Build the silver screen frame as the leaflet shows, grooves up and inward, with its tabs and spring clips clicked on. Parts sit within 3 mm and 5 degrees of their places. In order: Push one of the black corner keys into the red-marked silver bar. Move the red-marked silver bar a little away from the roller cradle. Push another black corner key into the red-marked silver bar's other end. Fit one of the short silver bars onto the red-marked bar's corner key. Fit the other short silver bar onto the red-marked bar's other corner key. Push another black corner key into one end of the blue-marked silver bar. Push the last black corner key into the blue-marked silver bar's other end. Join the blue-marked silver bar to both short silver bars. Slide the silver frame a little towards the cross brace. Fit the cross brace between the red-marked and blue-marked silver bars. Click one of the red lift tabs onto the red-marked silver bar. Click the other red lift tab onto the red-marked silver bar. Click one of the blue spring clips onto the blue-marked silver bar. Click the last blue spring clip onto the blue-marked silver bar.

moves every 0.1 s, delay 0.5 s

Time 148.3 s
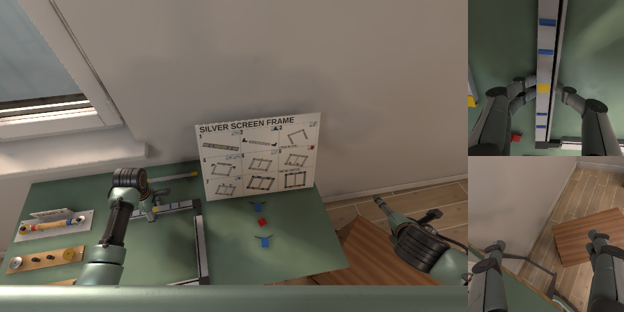C556 R623657302546573550563513423126t500425646i512574647m488574647e631578211 L429691320500600500521500402026t500522646i512479646m488479646e431625241 E500556

L500501495
L500500494499501500500
hold
L500499497
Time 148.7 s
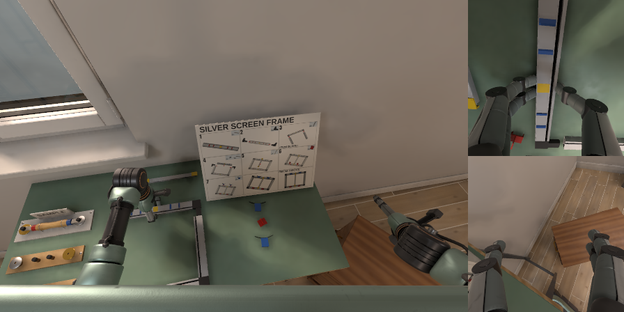C556 R623658302546573550563513423126t500425646i512574647m488574647e631578211 L429692320500600500519500402026t500522645i512479647m488479646e431625241 E500556

hold
L499498498
L498498499
L498499499
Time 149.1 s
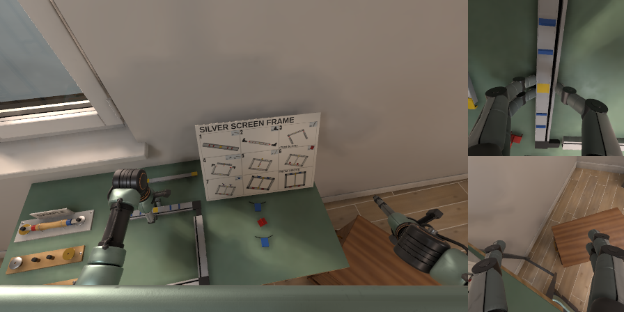C556 R623658302546573550563513423126t500425646i512574647m488574647e631578211 L430692319500600500518500402026t500522645i512479647m488479646e431625240 E500556

L498500499
L499501498
L499501498501499500500
L500501496
